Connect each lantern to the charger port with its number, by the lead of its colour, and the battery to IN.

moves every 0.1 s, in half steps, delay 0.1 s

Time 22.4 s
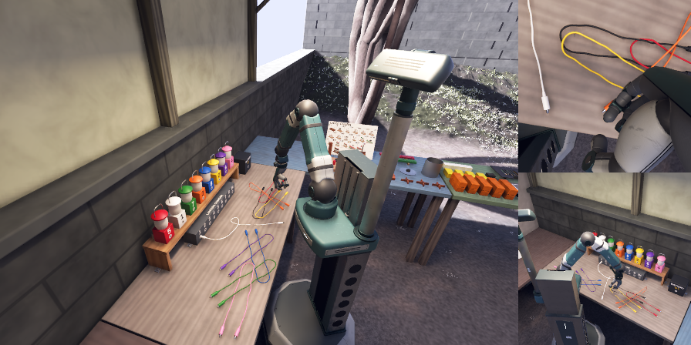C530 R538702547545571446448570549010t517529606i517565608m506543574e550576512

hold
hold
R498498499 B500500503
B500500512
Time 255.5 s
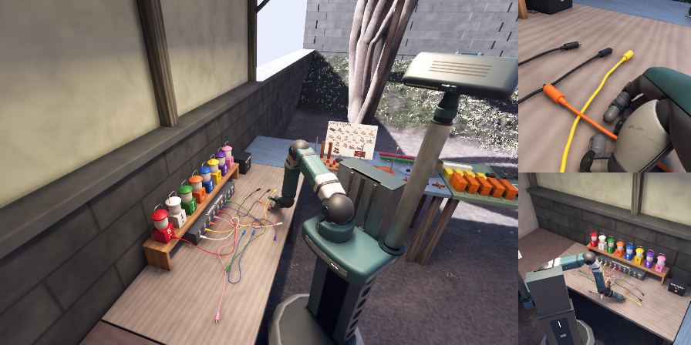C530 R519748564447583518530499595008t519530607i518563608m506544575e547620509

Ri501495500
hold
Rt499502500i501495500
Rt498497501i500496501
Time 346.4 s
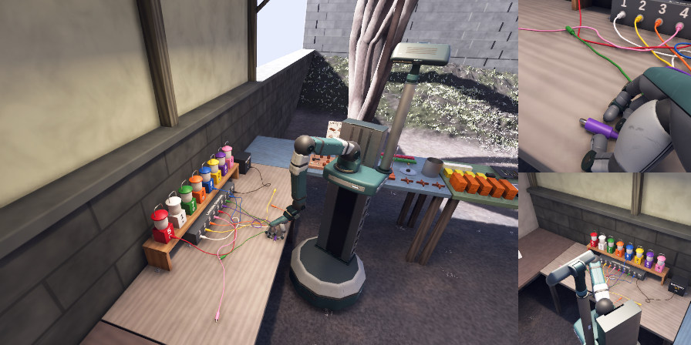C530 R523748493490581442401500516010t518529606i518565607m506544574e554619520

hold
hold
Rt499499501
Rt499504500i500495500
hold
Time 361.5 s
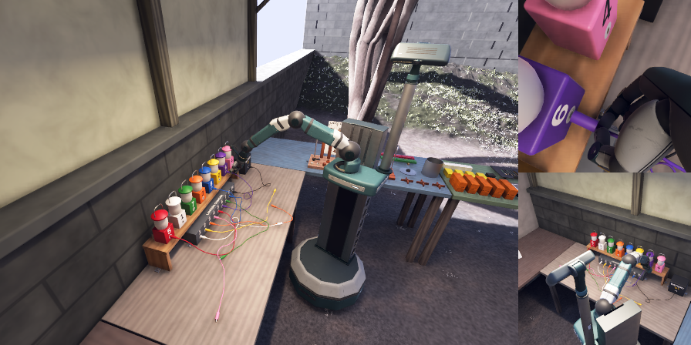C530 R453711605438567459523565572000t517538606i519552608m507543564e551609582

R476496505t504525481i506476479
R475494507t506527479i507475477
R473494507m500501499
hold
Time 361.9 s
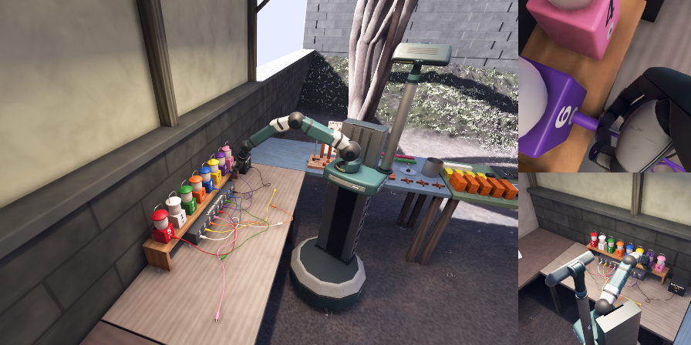C530 R453712606439568459524565572000t517538606i519553608m506544563e551610583

hold
R470496508
R467496508
hold
hold
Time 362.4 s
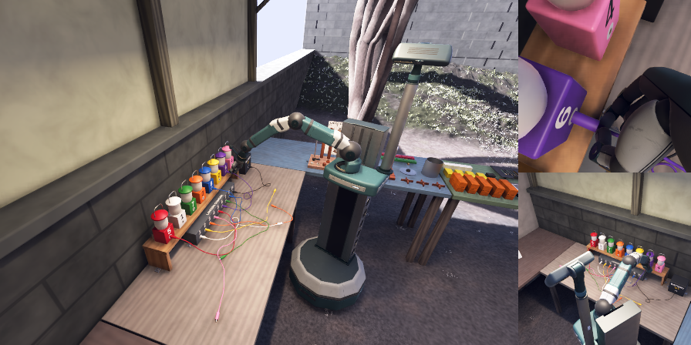C530 R453712606439568459524565572000t517539606i519553607m506545562e550611583

Rt505526480i506475479
R470494508t504519487i504482486m500500502
R474496506t502505497i501498496m500499507
R482496504t501492502i499511500m500500507
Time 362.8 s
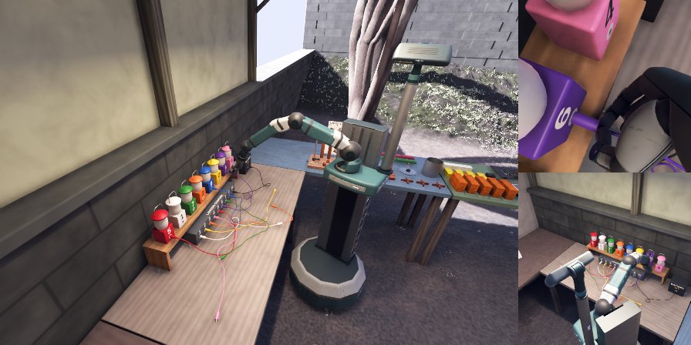C530 R453712606438567459524565572000t517539605i519553607m507545564e551610583

R495496504500500500500t501489503i498513501m500499509
R512494504t501487504i498513502
R537482507500502497500t502490502i499508501m500499504
R558466512501498496500t501497499i500501500
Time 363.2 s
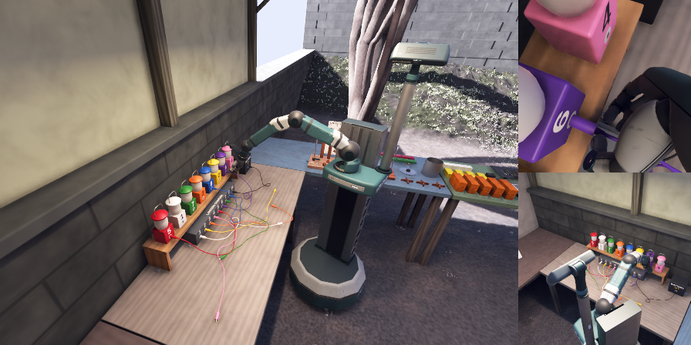C530 R456710607438567460525565572014t518527608i517567608m507543573e553606583

R561470512508478489500t500502498i500498500m500500501
R554488507513454482500
R543504502515438476500
R536510499515430476500
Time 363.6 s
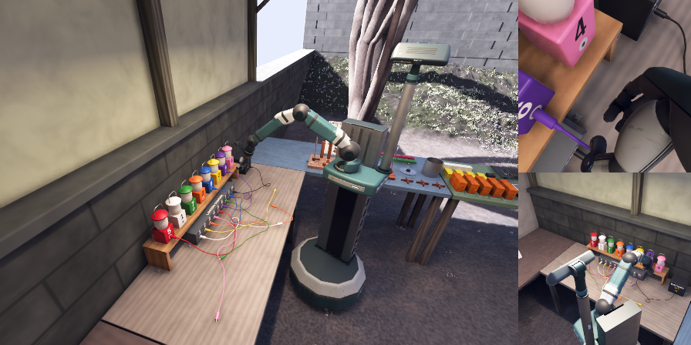C530 R468706608459577451509557582011t518528606i517565608m507543574e558599584

R532514496512426477500
R531514498509426477500
R530514497506424477500
R530514497505424479500
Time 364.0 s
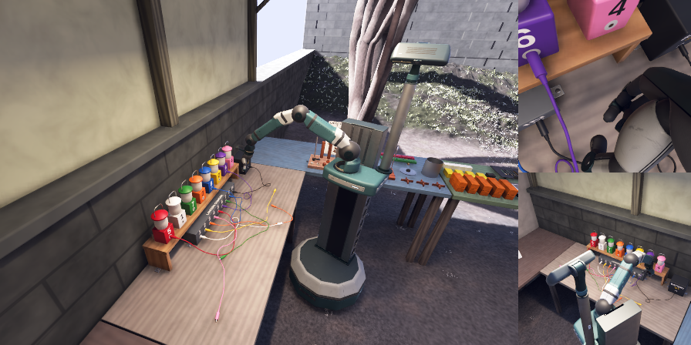C530 R477710608502584446473552581011t518528606i517565608m507543574e556602586

R528514496504424481500
R528516496501424481500
R526516494499424482500
R527516493497424483500
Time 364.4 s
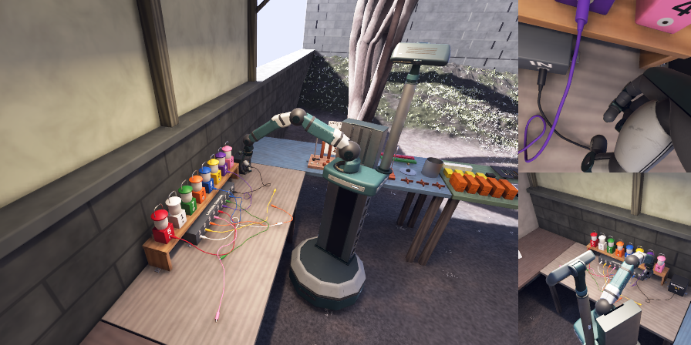C530 R484713607541582459441557556011t518529606i517565608m507543574e553608587

R529514494493424485500
R529514494492424484500
R527516493491424486500
R527516493489424487500
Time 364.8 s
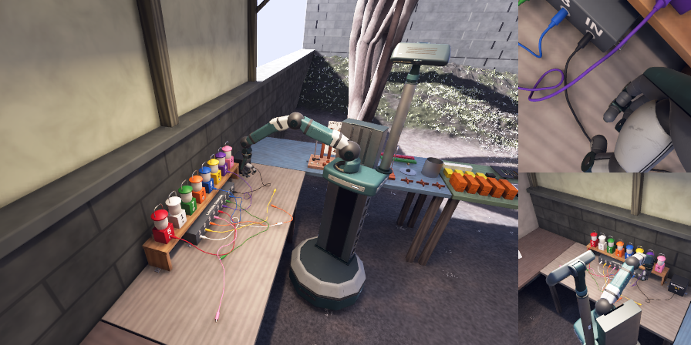C530 R491716607565574485427567514011t518529606i517565608m507543574e551613587

R529516491487424488500
R529514491484424488500
R530516492481424489500
R530516492481426489500
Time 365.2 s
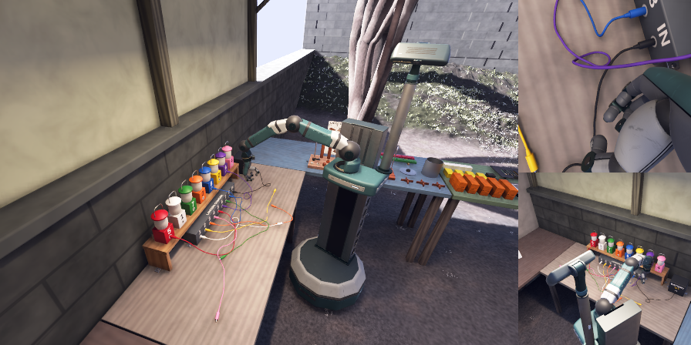C530 R498719606571569517438571467011t518529606i517565608m507543574e549617586

R530514492478426489500
R531514491477426491500
R531516491474426491500
R531516491471428492500
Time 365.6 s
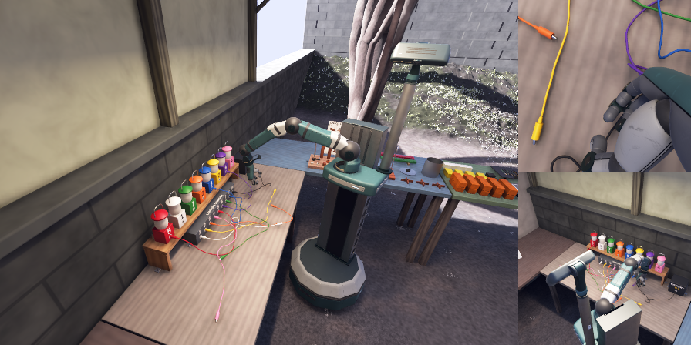C530 R504722605559570541472565429011t518529606i517565608m507543574e548618584

R533516492470428490500
R533514492469430492500
R533514492466432493500
R533514492463432493500
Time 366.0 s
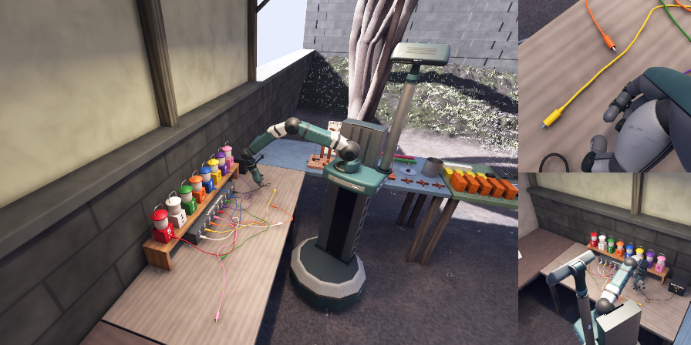C530 R510726604539578549518546413011t518529606i517565608m507543574e548618583

R533514492462432495500
R533514492459434495500
R535514493456436495500
R534516495455438497500
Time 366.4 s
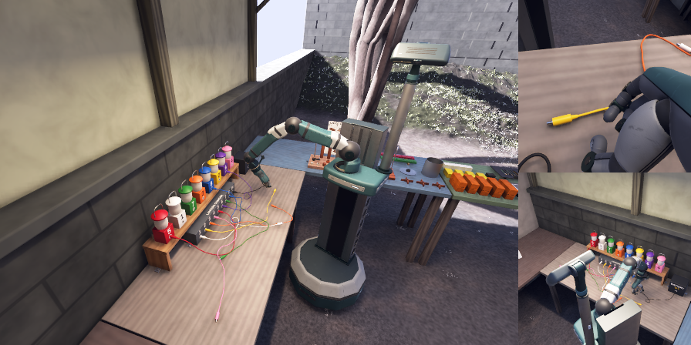C530 R517730602520590538560519423011t518529606i517565608m507543574e548617583

R531518495455444497500
R526520494462454497500
R516528495477474498500
R507530497491490499500
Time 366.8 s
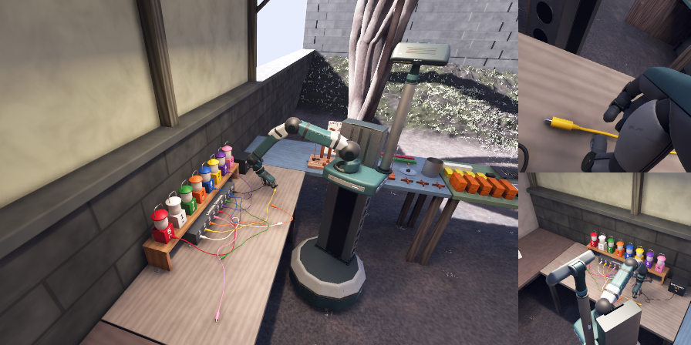C530 R522735600512598518583500444011t518529606i517565608m507543574e548619585

R500520500
R500508500
hold
hold
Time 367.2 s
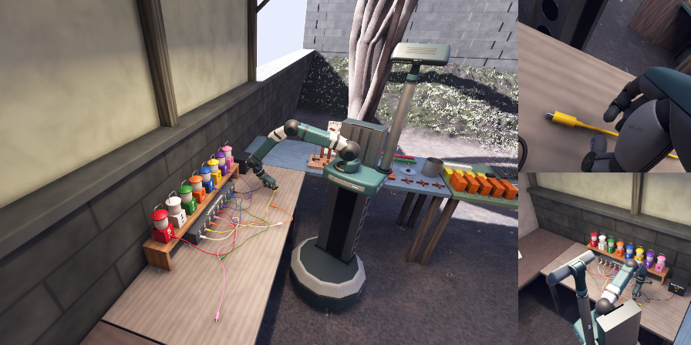C530 R522737600512598517583500445011t518529606i517565608m507543574e547622585

R506504505500502500500
R516512512500504500500
R526524519500506500500
R530532524500508500500
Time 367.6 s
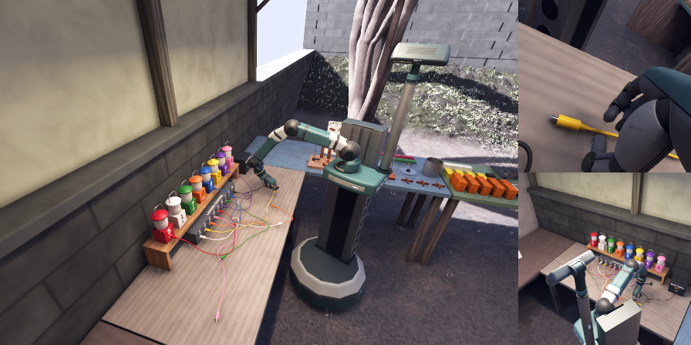C530 R525740602512598517582500442011t518529606i517565608m507543574e548622587

R526536522500508500500
R521534515500506500500
R513528507
R504520501
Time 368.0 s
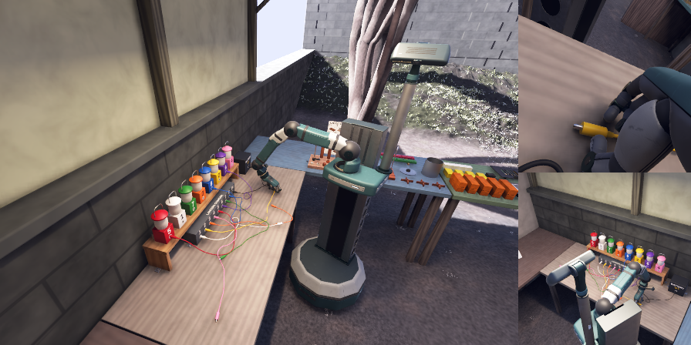C530 R530747606513598516579499439011t518529606i517565608m507543574e548627591

R500512500
hold
R500506500i500498499
Rt500503499i501495498m500500498
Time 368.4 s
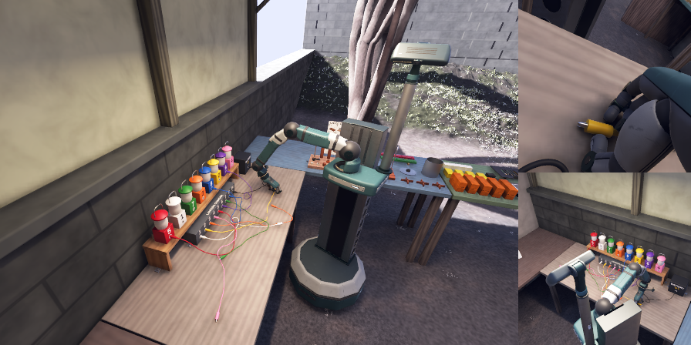C530 R530748606513598516579500439010t518529605i518565607m507543574e548628591

Rt500506498i501493497m500500497
Ri501494498m500500497
Rt499498502i499504502m500500502
Rt499495503m500500502
